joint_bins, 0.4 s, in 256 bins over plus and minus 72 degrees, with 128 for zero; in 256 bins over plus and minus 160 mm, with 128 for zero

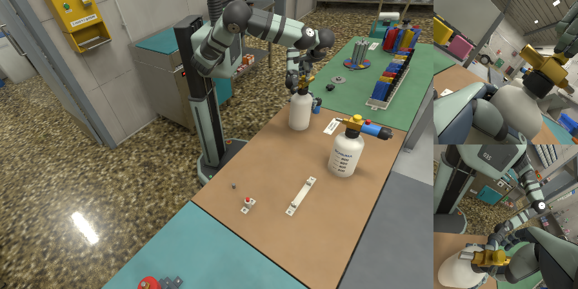R joints 140 22 19 87 -18 -70 -94, 480 -142 257, 1 1 -100, -43 90 0, 40, tips 13 13 104, 20 65 105, 6 65 105, -8 33 55. L joints 84 11 38 92 -55 20 -7, 482 -139 127, -12 -99 0, -99 12 1, 81, tips 13 14 102, 17 -87 104, 3 -87 106, -10 -87 102. Torso joints 711. Base. Camera 561 -1065 760, -38 62 -68, 91 39 -15

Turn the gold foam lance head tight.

112 114 126 107 108 98 101 93 128 132 128 128 124 128 128 123 128 128 128 128 128 128 128 128 128 128 128 230 128 128 128 128 128 128 128 128 128 128 128 128 128 128 128 128
